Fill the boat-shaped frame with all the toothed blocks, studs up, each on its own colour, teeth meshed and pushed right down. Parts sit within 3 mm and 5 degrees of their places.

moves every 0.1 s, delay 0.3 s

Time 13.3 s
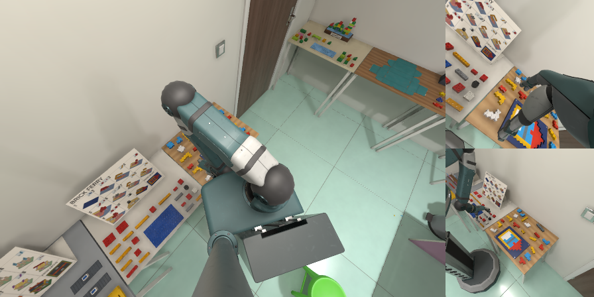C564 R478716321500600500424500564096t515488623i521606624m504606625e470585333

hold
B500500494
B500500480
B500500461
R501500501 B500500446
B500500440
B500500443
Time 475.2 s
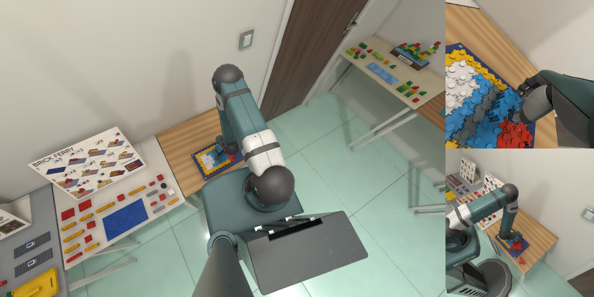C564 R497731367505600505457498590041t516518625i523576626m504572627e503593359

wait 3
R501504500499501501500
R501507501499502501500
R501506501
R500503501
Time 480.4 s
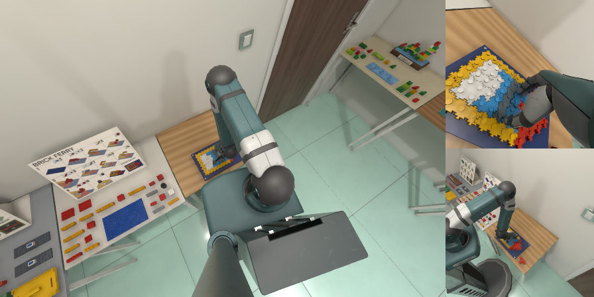C564 R496734353505599488459513590057t515511624i521583625m504582625e498593357

Rm500503501
hold
Ri499501501m501504501
R501505499t500501500i500499501m501502501
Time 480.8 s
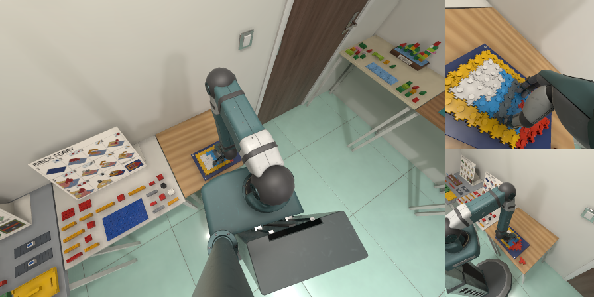C564 R495735353504599490459511591055t515511624i521582625m503580625e498594357

R501497499t500502500
R503490500m501502501
R512490503500500497500t500501500
R524495506503500496500i499498500
R542499510505500493500
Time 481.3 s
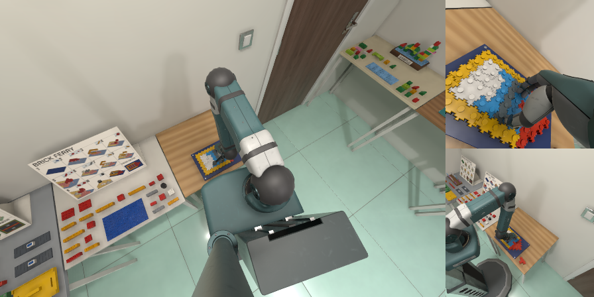C564 R496734353505599489459512590055t515512624i522582626m504582625e499592356

R554501514507500491500i500500499m500499500
R558501515508500489500
R558502514509499488500i500501500
R559502514509499487500
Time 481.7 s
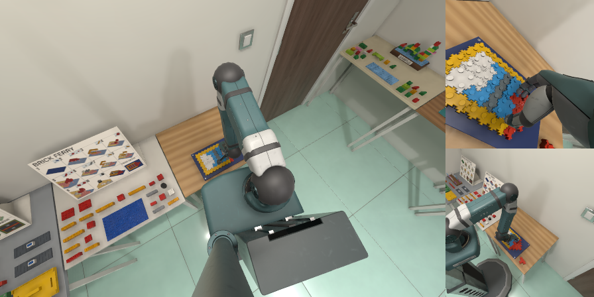C564 R508732356512599493460511591054t515512624i521581626m504582626e512592361

R558502514510499486500
R548502511508499488500
R535501508506499490500
R519500504
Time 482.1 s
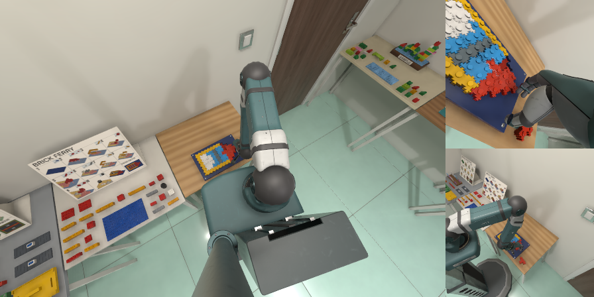C564 R533732363529596506460506592054t515512624i521582626m504581626e535597365

R508500501
R502500500501500499500
hold
R500500500500500500500
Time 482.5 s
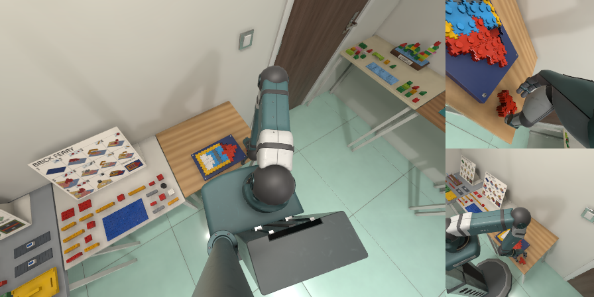C564 R545732366540591513460504592054t515512624i521582626m504581626e543599365

hold
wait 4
R500508500
R500516500
R500518500
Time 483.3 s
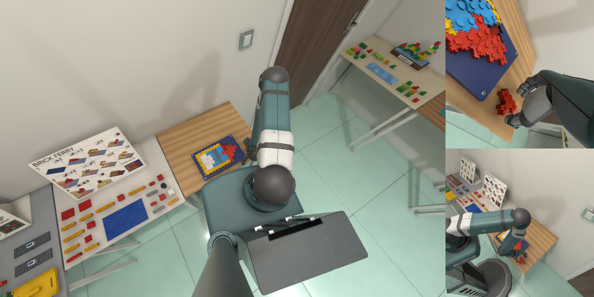C564 R545733366540591513460504592054t515512624i521582626m504581626e543599365

R500515500
R500510500
hold
R499500500
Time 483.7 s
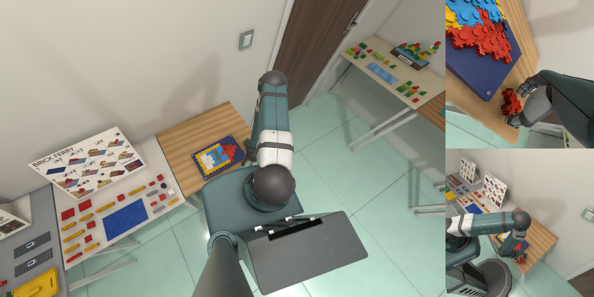C564 R545738366540591513460504592054t515512624i521582626m504581626e543606365

hold
hold
hold
Rt500505500i500495500m500494500
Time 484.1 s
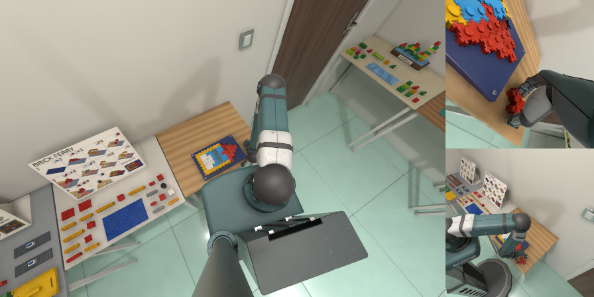C564 R545740366540591513460504592054t515512624i521582626m504581626e543607365

hold
Ri500495500
Rt500503500
Rt500504499i500497499m500499499
Rt500501500i500499500m500500499
R500501499502494495500
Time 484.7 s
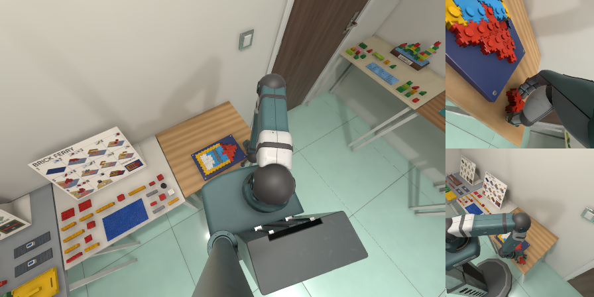C564 R545740366540591513460504592044t515517624i521577626m504576626e543607365

R499502498505483485500
R498503496510477478500
R498503495514477476500m500500501
R498502495513483481500t500501500
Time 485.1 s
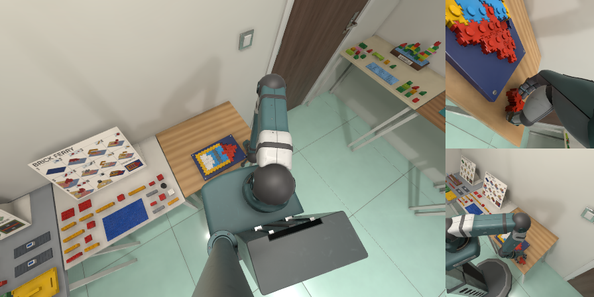C564 R545740366544588518454505589043t515517624i521576626m504576625e542610365

R499501497507492490500
hold
hold
Rt500501500
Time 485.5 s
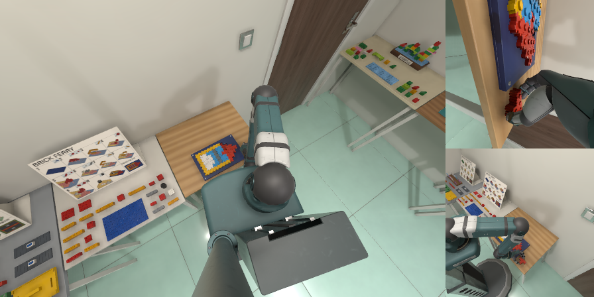C564 R545740365558568546433508574044t515517625i521576626m504577626e539622364

Rt500496500i500505500m500505500
Rt500495500m500506499
Rt500495500m500505499
Rm500501500
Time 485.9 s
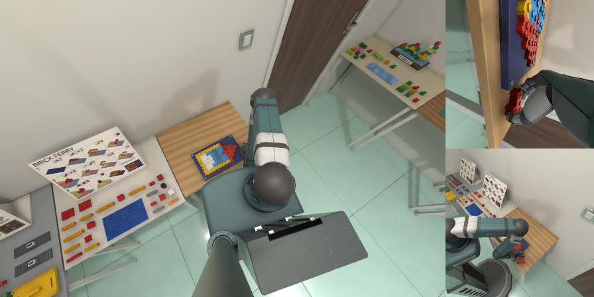C564 R545740365558567546432508573045t515517625i521576626m504577626e539622364

Rt500499500
Rm500499500
R500496500
R500490500
R500484501
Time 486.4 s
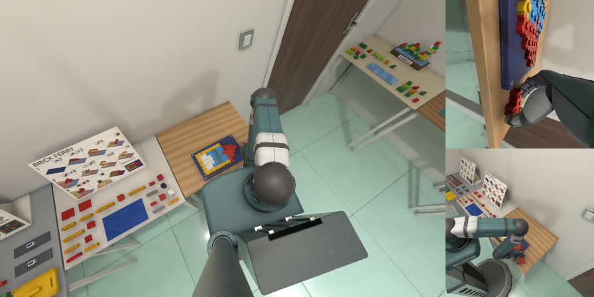C564 R545740365558567546433508573053t515512625i521580626m504581626e539622364

R500482501
R500486500
hold
hold
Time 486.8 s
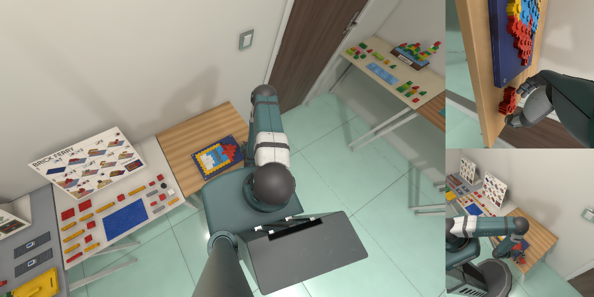C564 R545735365558567546433508573053t515512625i521580626m504581625e539617365

hold
R501498502494507509500t500489500i500512500m500512500
R501497505488516519500
R502496508484527528500
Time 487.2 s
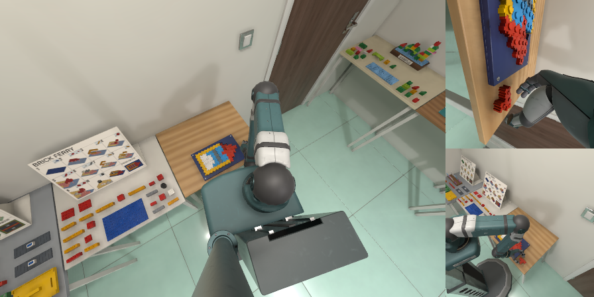C564 R545733365558567546433508573053t515512625i521580626m504581625e539615365

R503496508484535532500m500503500
R503496508488538531500
R503497507493539529500
R504498505498540527500
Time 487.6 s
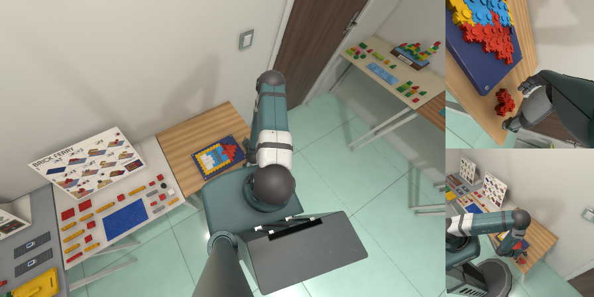C564 R545733366539591513460505592075t515502625i521592626m504592625e543599364

R504499504502541526500
R504500502506540525500
R503501501510538524500
R503501499514537524500
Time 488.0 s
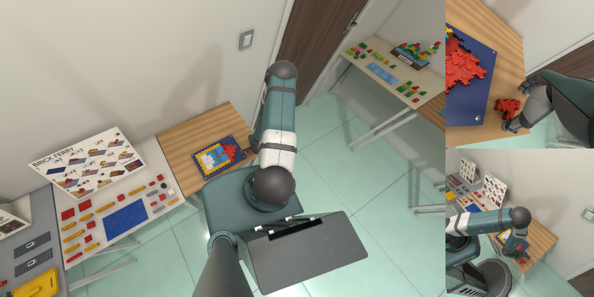C564 R545732368501600496516504599076t515501625i521592626m504592625e548593363

R503502498517535524500
R503502497517528520500
R502502497514519515500
R501501499509510508500
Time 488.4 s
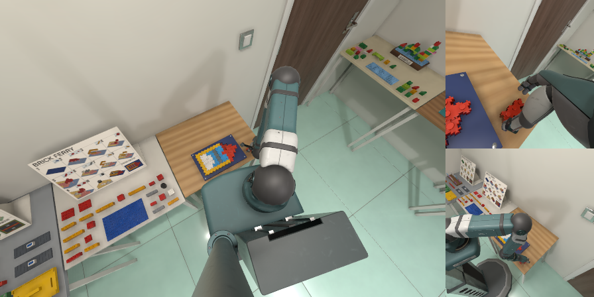C564 R545732369470593523564502577076t515501625i521592626m504592625e552602363

hold
R500500500
hold
hold
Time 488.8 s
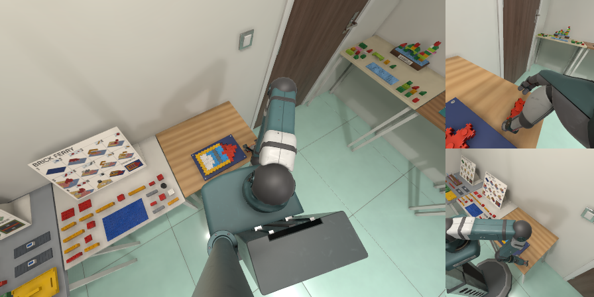C564 R545732369464584541577502564076t515501625i521592626m504592625e553610363

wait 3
R501508499500501501500
R502515499501502501500
R502518500
R502516500501501500500
R501510499
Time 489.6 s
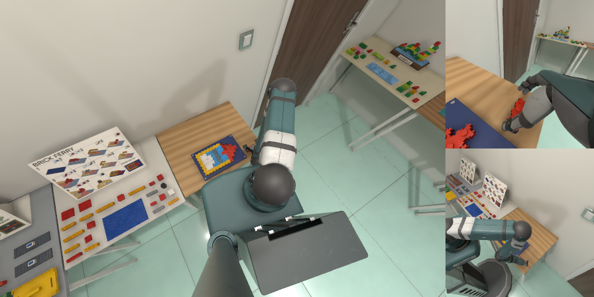C564 R545735369464583542577502564076t515501625i521592626m504592625e553613363

hold
hold
Rt500504500i500496500m500495500
hold
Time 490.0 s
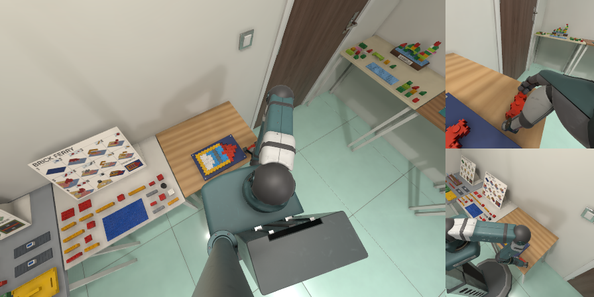C564 R546740369464583543578501563076t515501625i521592626m504592625e553618363

Rt500504500
Ri500500499m500499500
R500500501499499499500t500504500i500498500m500499500
R499499503493491493500
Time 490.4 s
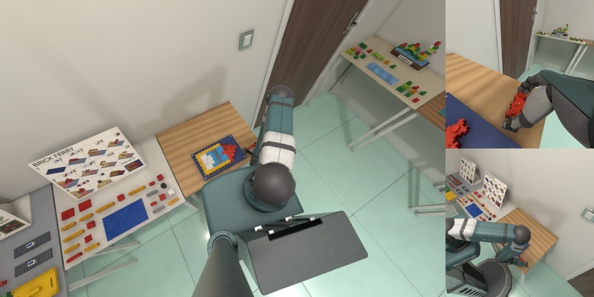C564 R546740369464583543578501563069t515504624i521589626m504588625e553618363

R498498504486481485500t500504500i500497500m500498500
R497498504483471478500t500503500i500497500m500498500
R496497504484464474500t500503500m500498500
R495497503488461473500t500503500m500498500
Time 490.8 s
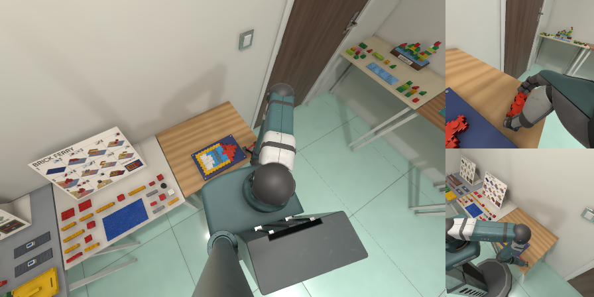C564 R546740369468590530569500572065t515507624i521588625m504587625e553612363

R495498502492462473500
R495500501495465476500t500502500
R496501500497470480500t500501500
R497500500499482488500
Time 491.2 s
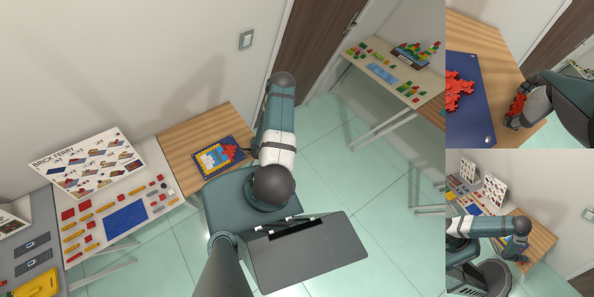C564 R545739370498600503521498598063t515508624i521586625m504586625e548603364

Ri500500501
R499500500500499500500t500501500i500501500
hold
R500500500500500500500m500499500
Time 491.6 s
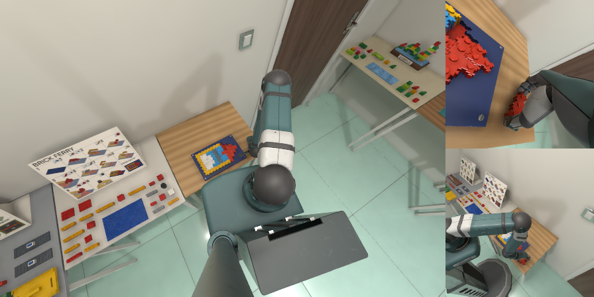C564 R545739370517599502493499600063t515508624i521586626m504586626e546602364

Rt500501500m500499500
Rt500499500m500501500
Rt500497500i500502501m500503500
hold
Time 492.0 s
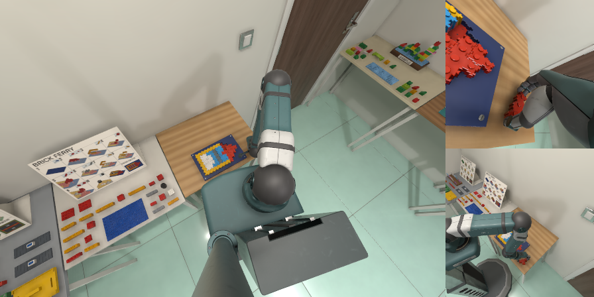C564 R545740370517599502493499600064t515507624i521587625m504586626e546602364

Ri500501500m500503500
hold
hold
Rt501504500i500495500m500492500
hold
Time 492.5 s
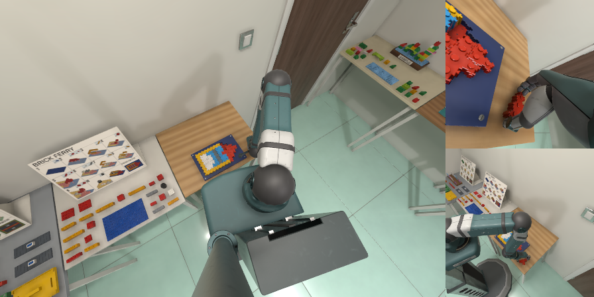C564 R545740370517599502493499600069t515505624i521589626m504590626e545602364

Ri500495500m500492500
Rt500504500m500492499
Rt501507500i500497499m500491498
Rt501510500i500497499m500490498
Rt501513500i500497499
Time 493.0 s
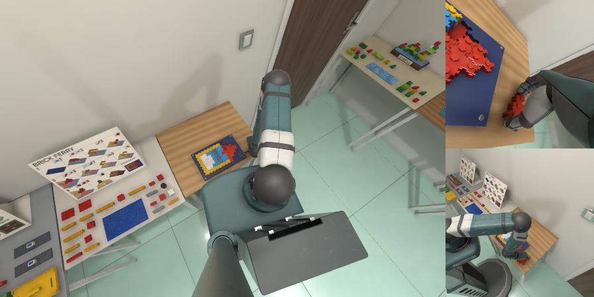C564 R545740370517599502493499600062t516506624i521584626m504583626e545602364

Rt500515500
Rt500516499i499498500m501491498
hold
hold
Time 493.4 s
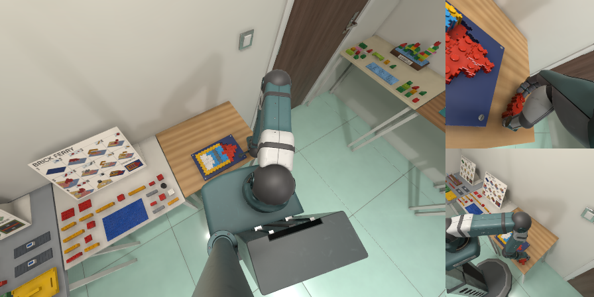C564 R545739370517599502493499600060t517507625i521583625m504581625e545602364

R499492500
R496483500500499500500
R484478500500495500500
R471477500500491500500
R460481501500487500500
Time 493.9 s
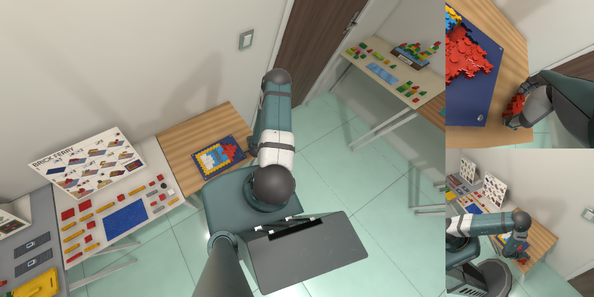C564 R544736369517599502492499600060t517508624i521583625m504582625e545599364

R452487501500484500500
R445494501500482500500
R441499501500482500500
R440504501500482500500
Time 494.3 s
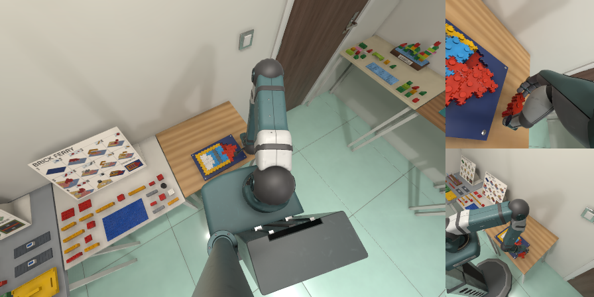C564 R529728370517598505475499597060t517508624i521583625m504582625e531591364

R444507501500484500500
R456507500499488500500
R471505499500492501500
R485502500
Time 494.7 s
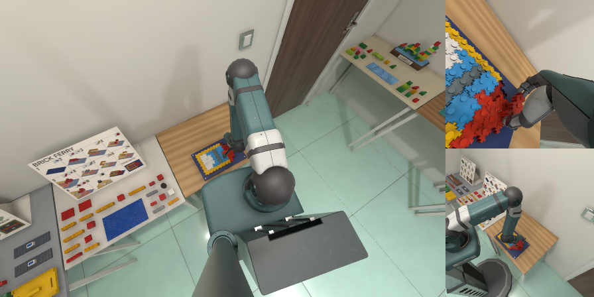C564 R506729371515598509451499587060t517508624i521583625m504582625e510591361

hold
R498500500
hold
hold
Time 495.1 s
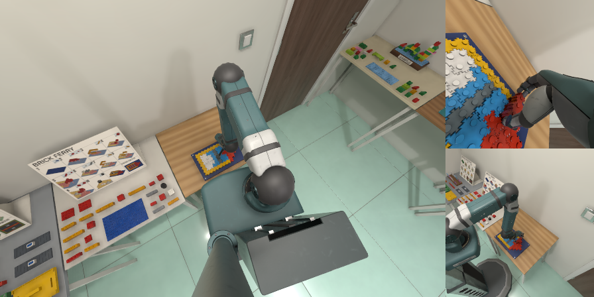C564 R498731371514598510445499584060t517508624i521583625m504582625e504592359

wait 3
R501504500499499499500
R502507499499498498500
R502506500
R501503500
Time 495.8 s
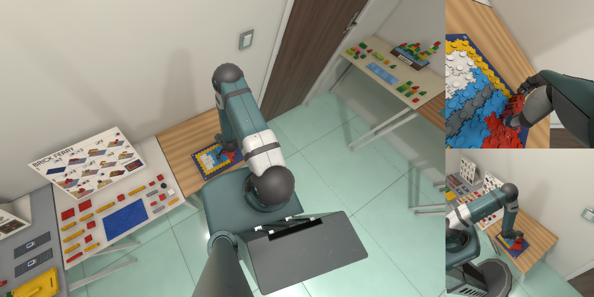C564 R498731371514598510445499584060t517508624i521583625m504582625e504592359

R500502500
hold
R499501500
hold
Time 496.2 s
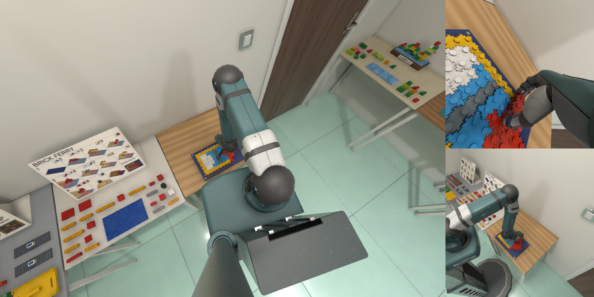C564 R498733371516598510444501583060t517508624i521583625m504582625e504594359

R500501499
hold
R501501499
R501501500
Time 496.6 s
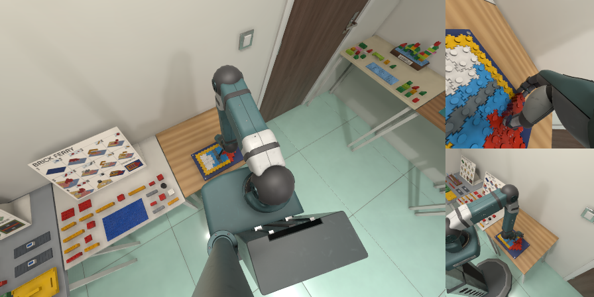C564 R498733371516598510444501583060t517508624i521583625m504582625e503594359

R501502500t498502500i500499501
R500503500t497502500i501498501
R500504500t497504500i501497501
R501504500500500500500t497507500i501496500
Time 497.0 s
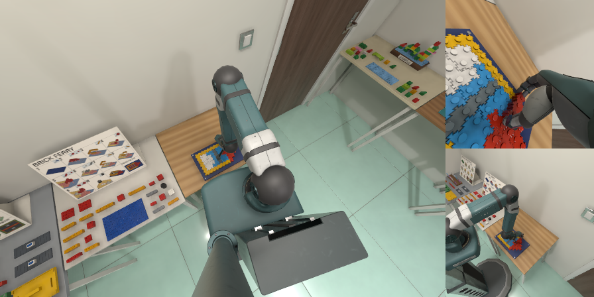C564 R498734371516598510444501583060t517508624i521584625m504583625e504594359

R501503499t497510500i500496500
Rt497513500i499497500
hold
hold
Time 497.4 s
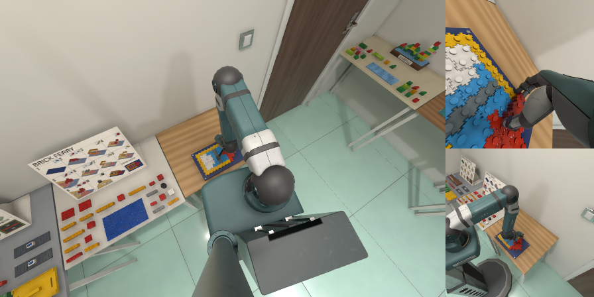C564 R498734371516598510444500583060t516506624i522582626m504581625e504595359

hold
Rt498501500i500500499m500495500
Rt500499500i500499500m500499500
Rt500498500i500502500m500502500
Rt500496500i500504501m500504500
Rt499493500i500509500m500510500
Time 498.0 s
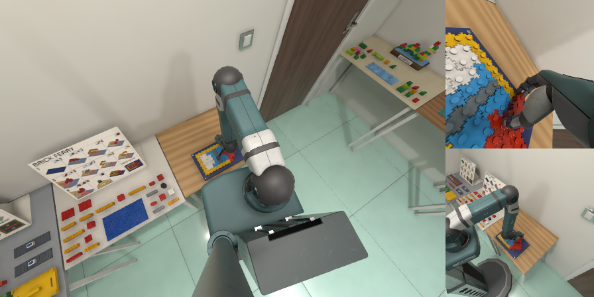C564 R498734371516598510444500583061t516506624i522583626m504582625e504595359

Rt499492500i499509500m500510500
Rt499496500i499505499m500507500
Rm500502500
R500493500m500499500
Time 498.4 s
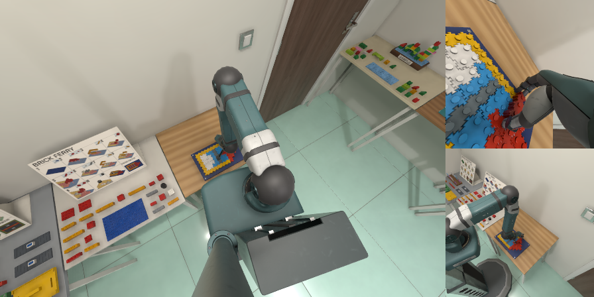C564 R498735371516598510444501583073t516501625i522590626m504589625e504595359

R500481501t500501500
R503478495498504502500t500502500
R509484482493512505500
R514493474489518508500
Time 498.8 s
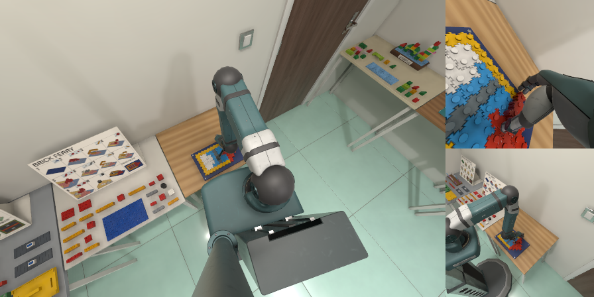C564 R498733371516598510444501583079t515499625i521593625m504593625e504592359

R515498472488520508500
R512502477490516506500
R506506488495508503500
R502509497
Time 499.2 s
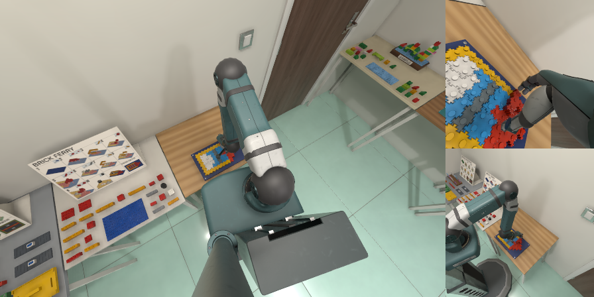C564 R502727363508600497460506591077t515501625i521593625m504593625e507587359

R500509501
R500509501
R500509500
R500510500
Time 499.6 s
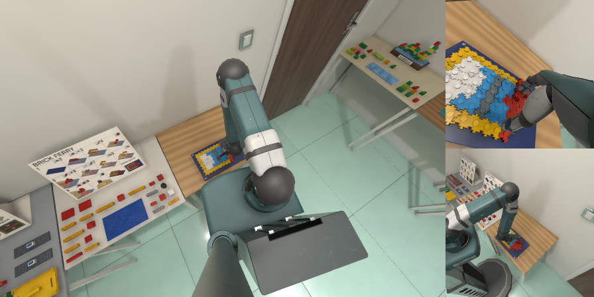C564 R504730358503599490470511595077t515501625i521593625m504592625e507590359

R500509500m500501500
R501510500
R500510500
R500509500m500501501
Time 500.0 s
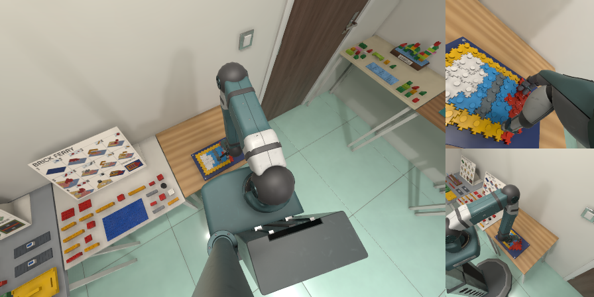C564 R504733358503599490469510595077t515501625i521593625m504592625e507594360

hold
hold
R501508499m500503502
hold
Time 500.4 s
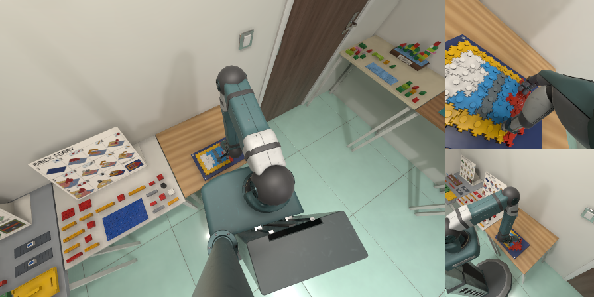C564 R503735359502600492469508595076t515501625i521592625m504591624e506596361

R501503499t500511500i500487500m500488501
R501493499
R502486498499497497500t500511500i500488500
R506483495503491495500t500503500m500504499
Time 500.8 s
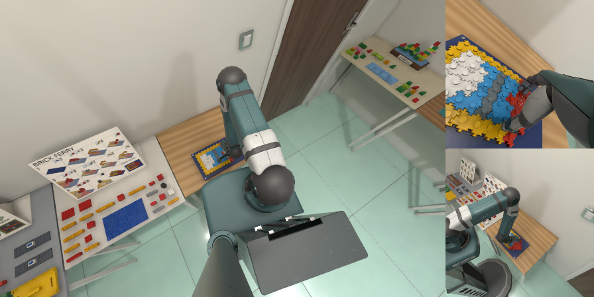C564 R503735359502600493469507595076t515501625i521592625m504591625e507596361

R511481491510484491500t500503500
R516478488517477487500t500503500
R516478488519476485500
R514482489517481487500t500508499i500494499m500494500
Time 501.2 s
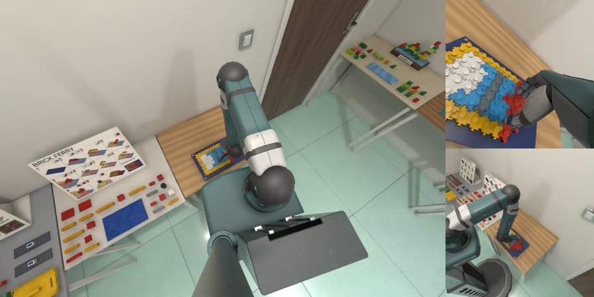C564 R506729357508600496462507592055t515512625i521578625m504585625e508590360

R509488493512488491500t500501500i501500500m500495500
R504495497506494496500t500504499i500498500m500499500
Rt501516497i500492499m500495500
Rt500498500i500502500
